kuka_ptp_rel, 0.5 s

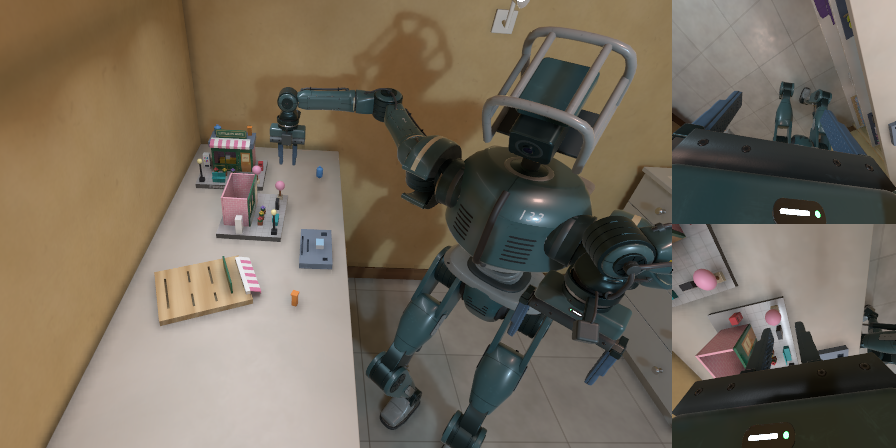R joints 76 128 -83 81 100 -87 91, 77 -715 945, 1 0 -100, -68 73 0, 31. L joints -26 135 51 113 132 -87 52, 359 211 1110, 0 0 -100, 0 -100 0, 110. Torso joints 344. Base. Camera 898 208 1624, -61 -51 -60, -68 73 7

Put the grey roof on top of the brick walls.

R: PTP_REL {A1 0.37, A2 5.77, A3 -1.19, A4 26.04, A5 -1.38, A6 4.03, A7 19.13}
R: GRIP(44.1)
SET_base({forward -0.5, left 0.0, turn_left 0.00})
